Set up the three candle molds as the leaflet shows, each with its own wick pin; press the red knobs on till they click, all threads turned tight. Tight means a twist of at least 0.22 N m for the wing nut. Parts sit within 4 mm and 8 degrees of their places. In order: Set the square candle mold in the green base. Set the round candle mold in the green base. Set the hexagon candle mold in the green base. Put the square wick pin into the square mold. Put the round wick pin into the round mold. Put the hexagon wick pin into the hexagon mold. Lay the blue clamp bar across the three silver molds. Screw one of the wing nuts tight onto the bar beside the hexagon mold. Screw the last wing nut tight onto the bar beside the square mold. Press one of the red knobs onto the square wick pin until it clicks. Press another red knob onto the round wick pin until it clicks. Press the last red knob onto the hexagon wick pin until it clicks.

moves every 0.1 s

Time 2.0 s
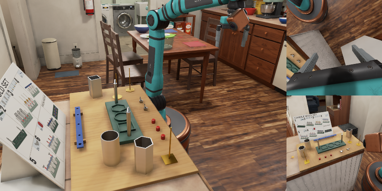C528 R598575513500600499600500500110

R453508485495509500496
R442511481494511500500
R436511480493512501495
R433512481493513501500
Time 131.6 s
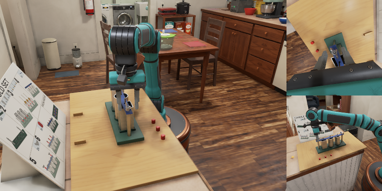C528 R485604420501600501402501479046

R500499501499433499500
R501499501499429500500
R501499501499428500500
R501498501499428500500
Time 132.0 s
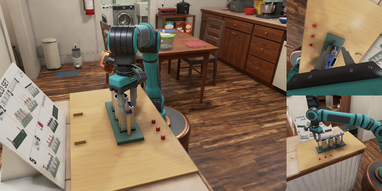C528 R485604420501600501445501416046

R501498501499428500500
R501499501499429500500
R501499501499429500500
R501499502499428500500
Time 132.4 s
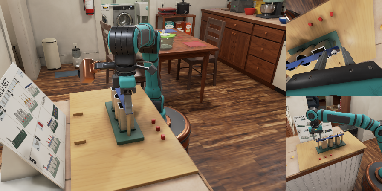C528 R485604420501600501523501403046

R501498501498428500500
R501498501498428499500
R500498501499428499500
R500499501499428499500
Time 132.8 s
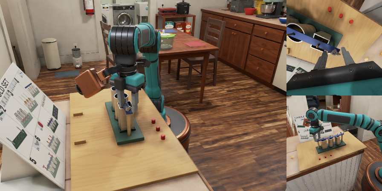C528 R485604420501600501587500451046

R500499501499429499500
R501499501499429499500
R501498502499429499500
R501498501499428499500
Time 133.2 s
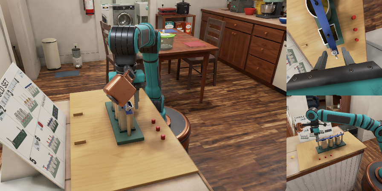C528 R485604420501600501596499529046

R501498501499428499500
R501499501499428499500
R501499501499428499500
R500499502499428499500
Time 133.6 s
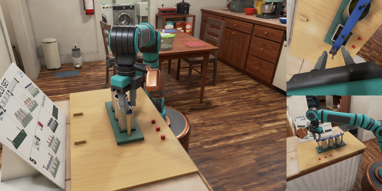C528 R485604420500600501544499590046

R500498501500428499500
R500498501500428499500
R501499501500429499500
R501499501500429499500
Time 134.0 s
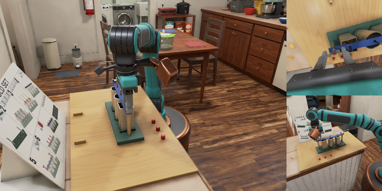C528 R485604420501600501465500593046

R501499502499429500500
R501498501499433500500
R501498501500453500500
R501498501500475500460
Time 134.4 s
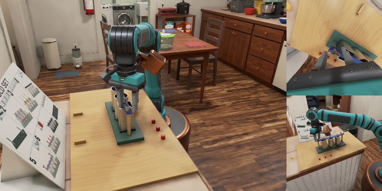C528 R485604420501600500411501545046

R501499501501491500460
R501499501500498500460
R501499501500500500476
hold
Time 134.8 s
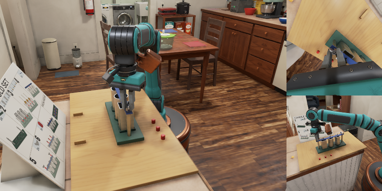C528 R485604420501600501407501538016

hold
R500499501500505501500
R501499501500525501500
R501499501500547501500
R501499501500563500500
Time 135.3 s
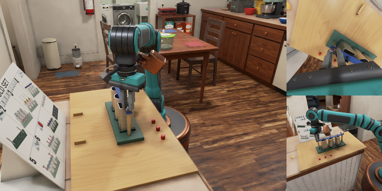C528 R485604420500600501418500557016

R500499501500569500500
R500499501500571500500
R500499501500572500500
R500499502501572501500
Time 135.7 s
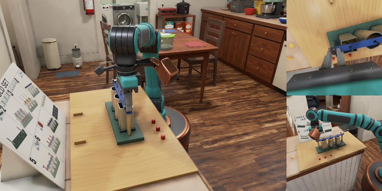C528 R485604420501600501483499599016

R500499502501572501500
R500499502501571501500
R500499502500571501500
R500499502500572501500
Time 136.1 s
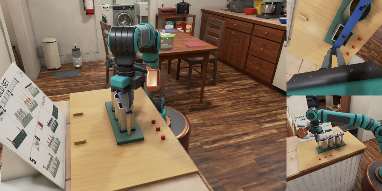C528 R485604420501600501560498580016

R500499502500572501500
R500499502501572501500
R501499502501572501500
R501499502501572501500
